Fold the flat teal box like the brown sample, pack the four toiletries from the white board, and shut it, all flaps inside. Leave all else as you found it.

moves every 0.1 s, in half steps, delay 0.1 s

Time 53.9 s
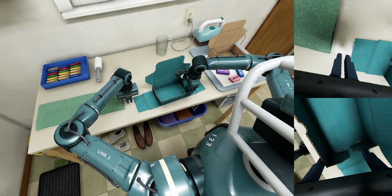C557 R555664372496599514479485597091e632606358 L471667350500600501596500530009e440604282

R503526500 L507540499499494498500
R503526500 L510548500500494500500
L510544500500494500500
L511538501
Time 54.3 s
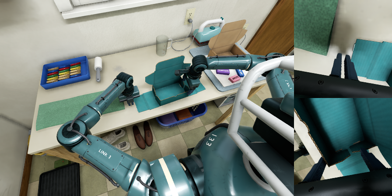C557 R555664373495599514480485597086e632606358 L473674349500600501595500533009e440607282

L513528503
L515514506500498500500
L516510507
L512504506
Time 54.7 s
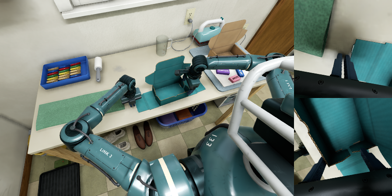C557 R555664373495599514480485597086e632606358 L475677349499600500594501535006e441609284

L511498504e501492504
L505490503
L507484505500500497500
L508476507506500485500
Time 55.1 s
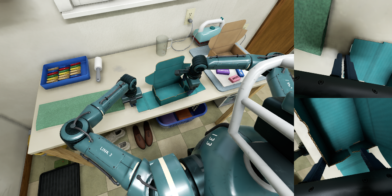C557 R555664373495599514479485597086e632605358 L476676349499600500594501535008e441607284

L511468507510502471500
L518466509517500463500
L524470511520500464500
L534476516522500467500
